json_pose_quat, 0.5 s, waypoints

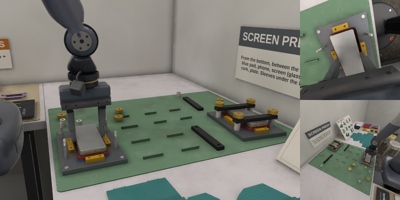R 325 -32 41, 0 0 -100, -100 1 0, 57. Base. Camera 236 -635 320, 37 88 -31, 92 -38 1
{"arm": {"position": [0.325, -0.032, 0.041], "rotation": [0.000, -0.702, 0.712, -0.002], "gripper": 0.057}, "base": [0.000, 0.000, 0.000]}

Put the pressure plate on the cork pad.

{"arm": {"position": [0.325, -0.033, 0.041], "gripper": 0.072}}
